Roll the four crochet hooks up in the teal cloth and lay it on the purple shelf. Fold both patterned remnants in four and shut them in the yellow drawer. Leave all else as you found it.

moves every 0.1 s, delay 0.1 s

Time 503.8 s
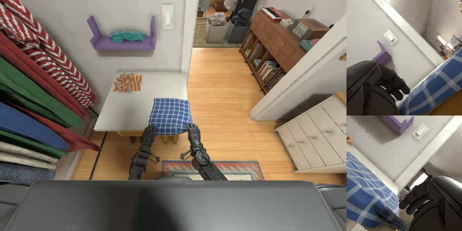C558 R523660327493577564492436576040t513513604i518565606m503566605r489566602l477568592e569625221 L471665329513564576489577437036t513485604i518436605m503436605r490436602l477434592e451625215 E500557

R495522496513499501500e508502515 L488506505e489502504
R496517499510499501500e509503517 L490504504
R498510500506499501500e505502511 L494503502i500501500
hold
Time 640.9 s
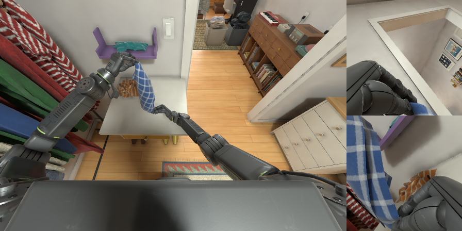C558 R467653359402511483482495598000t513533606i518544606m503541607r490538602l477540591e541614286 L458575368558541570474591469000t511464605i520457606m503457607r489462602l477460592e390594268 E500557

Rt502522493i499491496m501494496
hold
hold
hold
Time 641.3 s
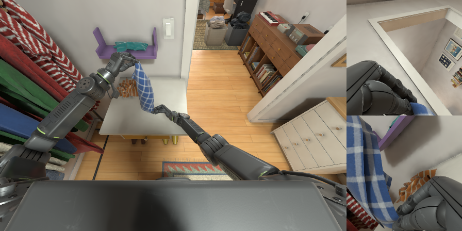C558 R467653359402511483482495598000t512534606i519543606m504542607r490538602l477540592e541614286 L458575368558541570474591469000t511464605i520457606m503457607r489462602l477460592e390594268 E500557

hold
hold
hold
hold
R504497501502499498500 L499504498499500501500
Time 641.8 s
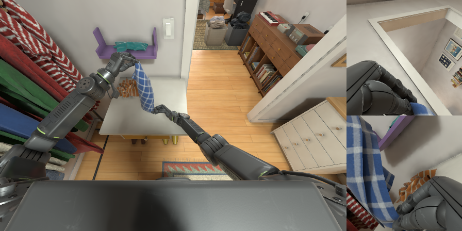C558 R467653359402511483482495598000t513534606i520543606m504542607r490538602l477540592e541614286 L458575368558541570474591469000t511464605i520457606m503457607r489462602l477460592e390594268 E500557

R508492502505499496500 L495508499498501501500e499500498
R512487503508498493500 L491513499497501502500e499501496
R515483502511497491500e532503500 L488517499495501502500e498500495
R516480502513496490500e535500503 L486519499494501503500
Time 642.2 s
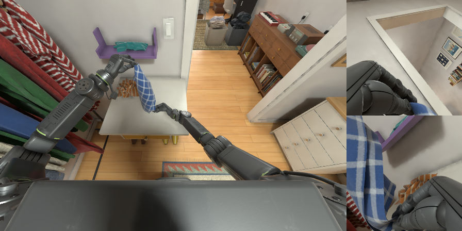C558 R470650360403518482480489597000t512534606i520543606m504542607r490538602l477540592e545616285 L456578368558543569473590466000t511464605i520457606m503457607r489462602l477460592e390595267 E500557

R517478503514496489500 L486520499494502503500
R517478503514496489500 L485520499494502503500
R517478503514496489500 L485520500494501503500
R517478503514496489500 L485520500494501503500
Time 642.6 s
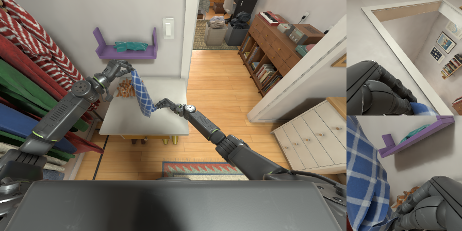C558 R475643361408533482473477593000t512535606i520543606m504542607r490538602l477540592e557615286 L451585368558550564469587461000t511464605i520457606m503457607r489462602l477460592e388594265 E500557

R517478503513496489500 L486520499494501503500
R517478503513496489500 L490522499494503502500
R517478502514496489500 L495523499493504501500
R517479503514496489500 L499523500493504500500
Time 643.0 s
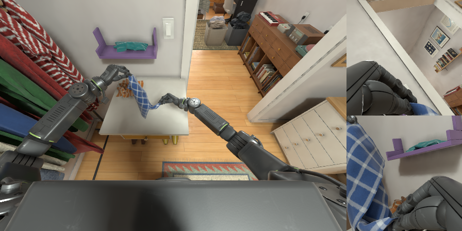C558 R481636362414548484465466587000t512535606i520543606m504542607r490538602l477540592e568612289 L446593368558556559466583455000t511464605i520457606m503457607r489462602l477460592e387594263 E500557

R516477503514497489500 L501523500492504500500
R512469503515499491500 L501523500492504500500e501498507
R507461502515501493500 L500523499492504500500e502498508
R503454502516502495500e526468517 L500523499493504500500e503499508
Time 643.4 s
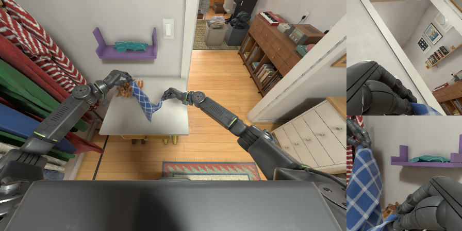C558 R486627364421561492458456580000t512535606i520543606m504542607r490538602l477540592e577606292 L446601368561561550464578449000t511464605i520457606m503457607r489462602l477460592e388594264 E500557

R501451502517503495500e526460520 L501523499493505500500e504500508
R501450502517504496500e524457520 L501524500492505500500e505501509
R501451501517504496500e516469513 L501523500492505499500e505501510
R500457500514503498500e507487505 L501520500493504499500
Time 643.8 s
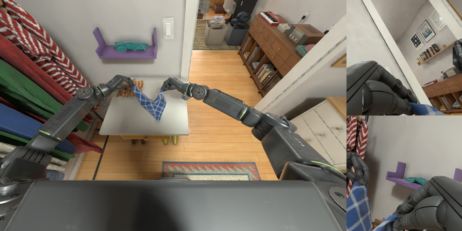C558 R487610366425566509458443571000t512535606i520543606m504542607r490538602l477540592e586594298 L446609368564565541461574445000t511464605i520457606m503457607r489462602l477460592e390595267 E500557

R500467499511502498500 L501515499495503500500
R501480499507502499500 L500509499
R501491499
hold
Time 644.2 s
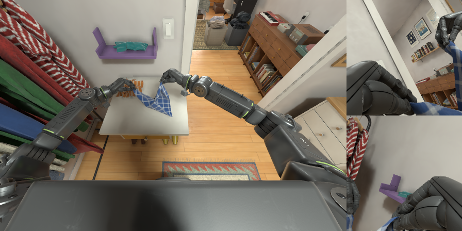C558 R486599367427566519459436565000t512535606i520543606m504542607r490538602l477540592e587592298 L446614368566567535460571442000t511464605i520457606m503457607r489462602l477460592e391596269 E500557

hold
hold
hold
hold
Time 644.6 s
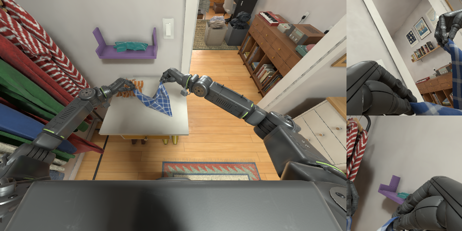C558 R486599367427566519459436565000t512535606i520543606m504542607r490538602l477540592e587592298 L446614368566567535460570442000t511464605i520457606m503457607r489462602l477460592e391596269 E500557

hold
hold
R501497499 L499505498497501499500t503483494m500507496r500499501
R501494499502501500500 L496509497494502499500t502494498i498502499m500499498r499492502l498493501
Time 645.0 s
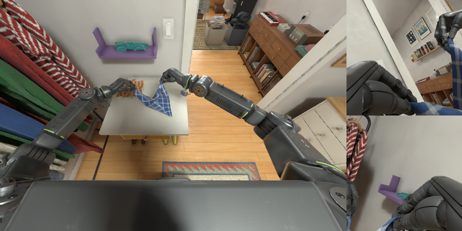C558 R486599367427566519459436565000t512535606i520543606m504542607r490538602l477540592e587592298 L445615368566567534460570441000t511464605i520457606m503457607r489462602l477460592e391596269 E500557

R501489500503501500500 L494515496489503498500t502512500i499489501m500486499r499483502l497482501
R501487499504502500500 L493519495486503497500t503519499i498480500m501483499r499473501l499476500
R501484500505502500500 L494520495484502495500t502525499i498480500m501481499r501482500l501482499
R501483499506502500500 L496519494484501494500t500517499i498486499r502492498
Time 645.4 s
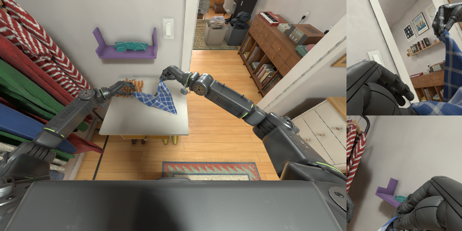C558 R486595367428565523460434563000t512535606i520543606m504542607r490538602l477540592e587593298 L443619367569568524460564434019t513475605i519444606m503443606r488441604l475440593e391595270 E500557

R501483499506502500500 L497518494484500493500t500508499i499494499r501496498l502495499
R501483500505502500500 L498517494483500493500t500502500
R501483500505502500500 L498517495483500493500
R501483500505502499500 L498517495483500493500l500499500
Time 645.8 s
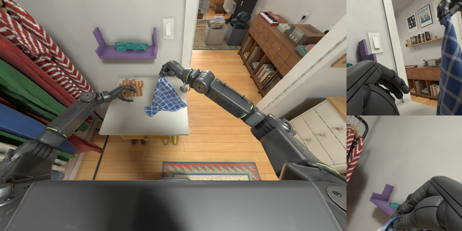C558 R486589368428564528461430559000t512536605i520543606m504542607r490538602l477540592e585595297 L442626365575565510465553423040t513487604i517435605m504434605r489434602l477433592e392595271 E500557

R501483500505502500500 L498518494484500493500
R501484499505502500500 L498518494484500493500
R501484499506502500500 L498518494483501493500
R501484499506502500500 L498518495484501493500
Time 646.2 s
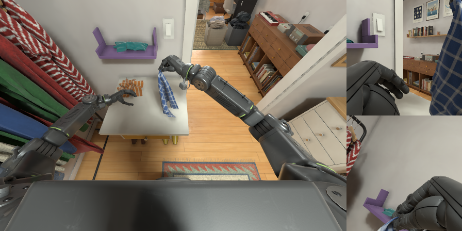C558 R486582368430562535462426555000t512536605i520543606m504542607r490538602l477540592e584596298 L441632362582558496469537413041t513487604i517434605m504434605r489434602l477432592e395597274 E500557

R501486500505502500500 L498515495486500494500
R501489500 L500512496489500496500
R501494499 L500507497
R501497498501500500500
